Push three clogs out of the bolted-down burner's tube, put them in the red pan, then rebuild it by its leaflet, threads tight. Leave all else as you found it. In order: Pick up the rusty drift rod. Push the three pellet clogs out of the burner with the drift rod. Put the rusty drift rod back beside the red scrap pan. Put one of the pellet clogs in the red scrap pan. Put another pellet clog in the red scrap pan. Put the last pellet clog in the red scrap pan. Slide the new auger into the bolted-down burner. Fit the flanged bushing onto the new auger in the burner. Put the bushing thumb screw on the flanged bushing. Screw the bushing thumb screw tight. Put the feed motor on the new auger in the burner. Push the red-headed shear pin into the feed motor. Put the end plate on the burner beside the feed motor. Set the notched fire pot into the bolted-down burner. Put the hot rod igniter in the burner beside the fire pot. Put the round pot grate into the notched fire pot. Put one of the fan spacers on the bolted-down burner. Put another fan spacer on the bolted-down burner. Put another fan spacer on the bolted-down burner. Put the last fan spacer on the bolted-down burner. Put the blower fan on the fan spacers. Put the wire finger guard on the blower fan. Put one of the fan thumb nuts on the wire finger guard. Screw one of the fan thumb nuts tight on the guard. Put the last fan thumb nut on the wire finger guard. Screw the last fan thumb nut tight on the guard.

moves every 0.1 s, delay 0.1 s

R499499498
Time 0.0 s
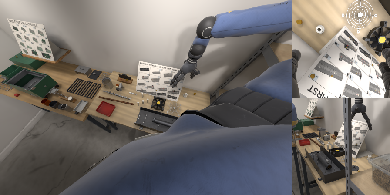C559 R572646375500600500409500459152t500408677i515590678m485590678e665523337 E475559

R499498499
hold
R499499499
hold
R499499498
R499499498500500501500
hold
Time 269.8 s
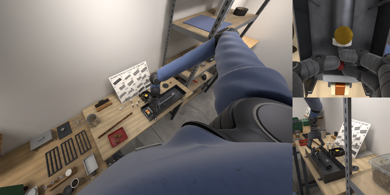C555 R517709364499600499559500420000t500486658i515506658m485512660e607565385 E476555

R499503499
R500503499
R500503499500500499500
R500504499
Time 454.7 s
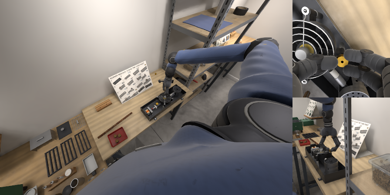C555 R549693404500600501511499599009t500483658i515513660m485514660e641567364 E476555

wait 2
Rt500507496i500495497m500493496
Rt500503498i500498499m500497498
Rt500499500i500501500m500501500
Rt500498500i500502500m500502500
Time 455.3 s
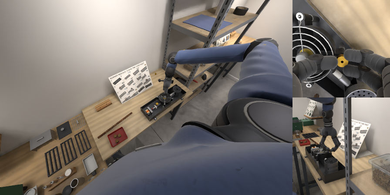C555 R549693404500600501517499598011t500481658i515514660m485515660e641567364 E476555

Rt500497500i500503500m500503500
Rt500496500i500504500m500505500
Rt500494500i500508500m500508500
Rm500506500
Rt500498500
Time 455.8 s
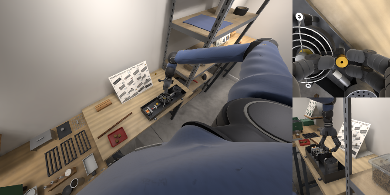C555 R549693404500600501517499598023t500475658i515521660m485522660e641567364 E476555

Ri500502500
R499498499500499500500
R499498499500485500500t500501500
R500498499500466500500e499496501
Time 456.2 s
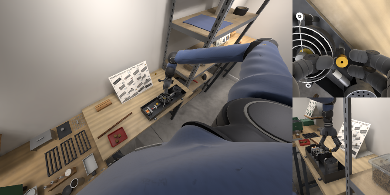C555 R549693404500600501509499600025t500475658i515523660m485523660e641567364 E476555

R500498498500455500500
R499498499500452500500
R500499498500452499500
R500498499500452499500e497496503
